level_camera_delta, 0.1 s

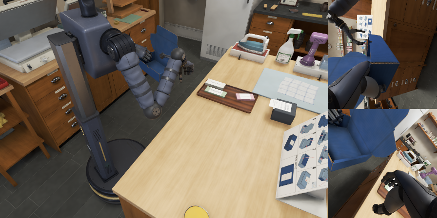R 109 747 1101, 8 100 -4, 42 0 91, 67, tips 15 6 125, 21 88 125, 4 89 125, -12 89 122, -28 91 109. L -127 799 1395, 51 75 42, -64 1 76, 3, tips 10 -39 122, 22 -57 124, 4 -58 125, -13 -59 121, -26 -61 108. Base. Camera 1799, -1 68 74, 100 1 0

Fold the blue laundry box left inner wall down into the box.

R500500499500500500500t500500500i500500500m500499500r500500500l500499501 L500500500500500500497t507470484i498515493m500511494r501505498l499500500 B500500535
